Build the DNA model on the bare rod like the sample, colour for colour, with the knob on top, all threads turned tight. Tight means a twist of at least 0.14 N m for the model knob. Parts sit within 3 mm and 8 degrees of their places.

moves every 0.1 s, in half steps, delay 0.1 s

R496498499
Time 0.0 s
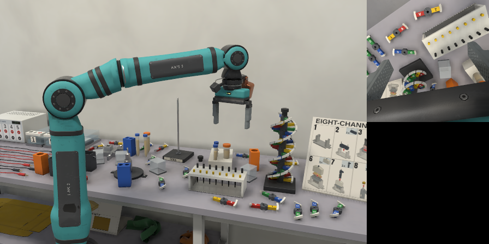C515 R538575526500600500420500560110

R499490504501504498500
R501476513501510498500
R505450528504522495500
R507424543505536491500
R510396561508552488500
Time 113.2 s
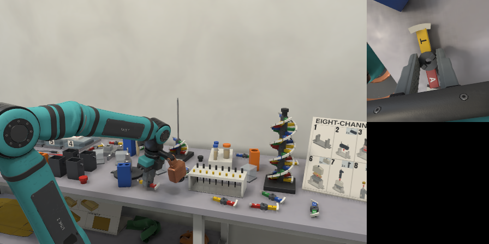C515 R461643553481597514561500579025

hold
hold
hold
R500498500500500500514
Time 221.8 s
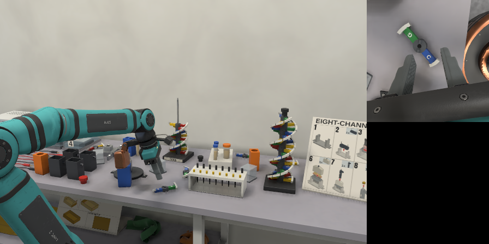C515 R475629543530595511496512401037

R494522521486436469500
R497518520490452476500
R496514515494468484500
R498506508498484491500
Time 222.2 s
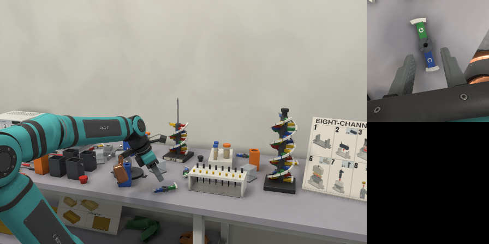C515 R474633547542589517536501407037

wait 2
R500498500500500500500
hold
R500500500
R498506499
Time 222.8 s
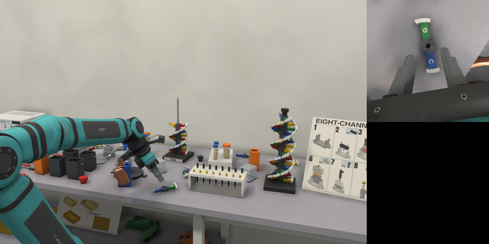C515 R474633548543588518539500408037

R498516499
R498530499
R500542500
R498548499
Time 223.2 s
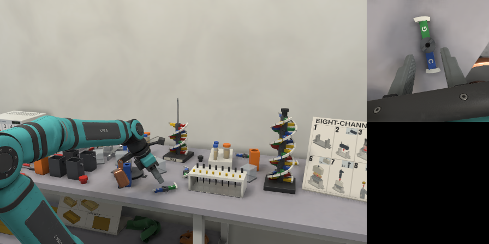C515 R474636548543588518539500408037

R498548499
R498536501
R498526499
hold
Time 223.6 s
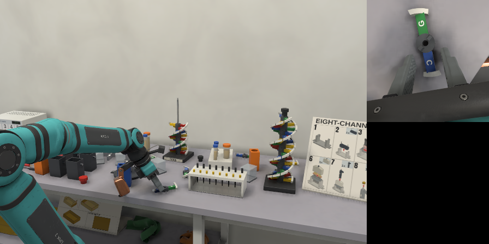C515 R474644548543588518539500408037

hold
hold
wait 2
R499500502
hold
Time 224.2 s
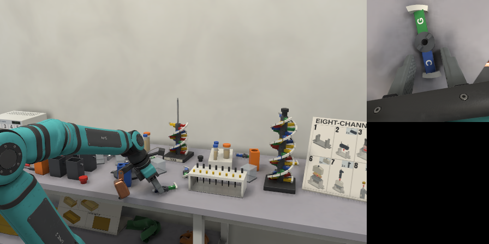C515 R474645548543588518539500408037

hold
hold
hold
R498500499500500500463
hold
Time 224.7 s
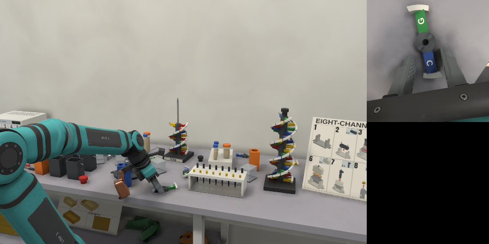C515 R473646548543588518539500408027

R499498498
hold
hold
hold
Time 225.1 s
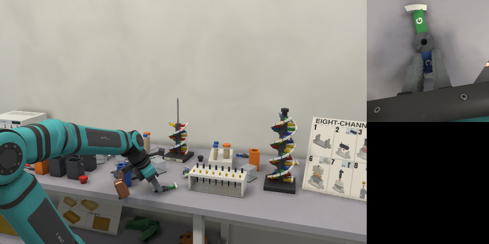C515 R473646548543588518539500408013

R500490500
R499476502
R500454506
R503432513
R507412529500502500500
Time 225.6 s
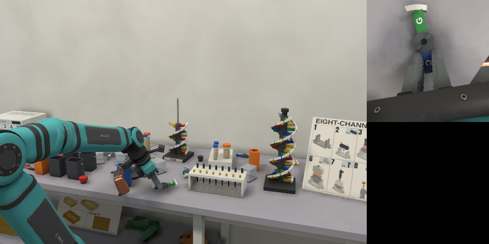C515 R474639549543588518539500408013

R512398549
R515392573499504502500
R520390593499504502500
R520392607500506500500
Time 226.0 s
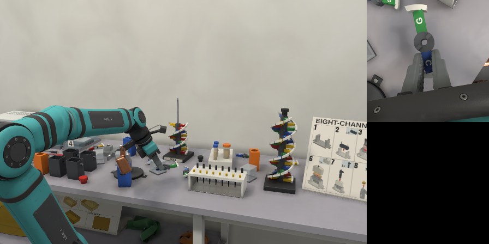C515 R476621559542589517537500407013

R521392613501506498500
R520394615502508499500
R520396615502508499500
R520396617502508499500
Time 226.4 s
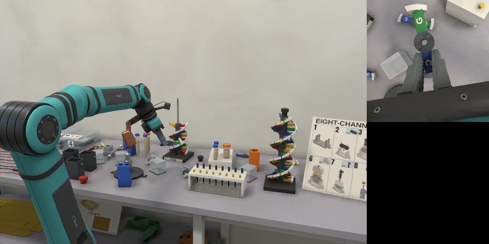C515 R479605577543589515533500406013

R519396619503508497500
R519396619503510497500
R517398619504510495500
R517398619503510497500
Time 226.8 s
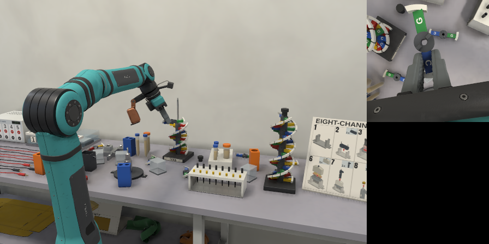C515 R483585600545588513527501404013

R515400620503510497500
R514402624503510497500
R514412624503510497500
R510432621501510498500
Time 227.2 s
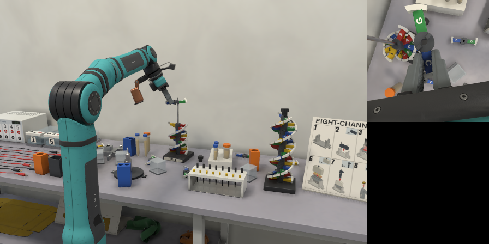C515 R486568622547588511521502402013

R507460610498508501500
R505492588497506503500
R505514564497506503500
R503524534
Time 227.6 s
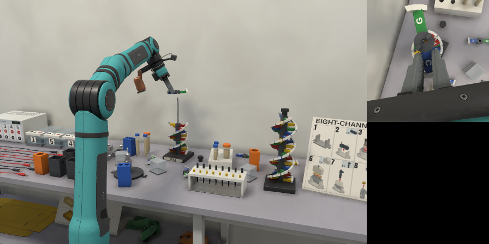C515 R487564638546588508517500401013

R501522513
R500512500
hold
R501500498
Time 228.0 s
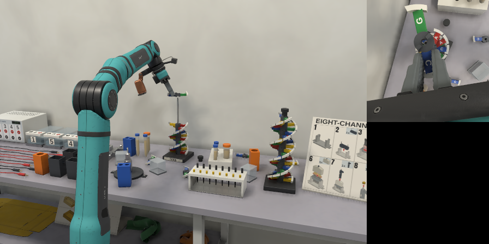C515 R487567641546589507516500401013

hold
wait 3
R502496494
hold
hold
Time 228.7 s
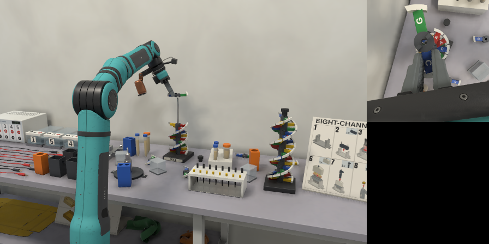C515 R487568641546589507516500401013

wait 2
R501498496
R501504496
R501508498
R499510498
